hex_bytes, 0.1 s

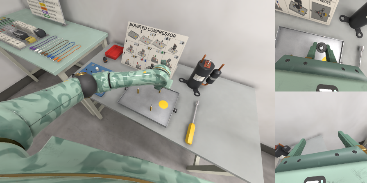R 638 313 136, 59 28 76, 78 6 -63, 110. L 139 499 398, 25 85 47, 88 0 -47, 30. Base. Head 14 55. Camera 604, 0 82 57, 100 0 0

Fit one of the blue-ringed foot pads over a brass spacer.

8008008008008008000007FF801813800800800FFF800800800800800
